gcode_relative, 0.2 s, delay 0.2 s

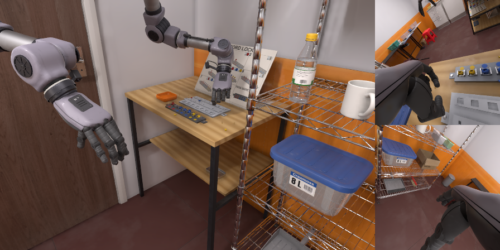R 167 -270 969, 0 0 -100, 100 0 0, 96, tips 15 -12 123, 26 105 124, 5 106 125, -16 106 122, -40 102 103. L 299 334 865, 0 0 -100, -11 99 0, 8, tips 15 -30 109, 22 -63 110, 5 -43 74, -11 -40 66, -27 -38 59. Base. Camera 524 -649 1273, -31 83 -45, 94 34 -1

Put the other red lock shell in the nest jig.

T2 G91 G1 X43.3 Y16.2 Z-4.4 A-0.1 B0.0 C12.0 S8.5
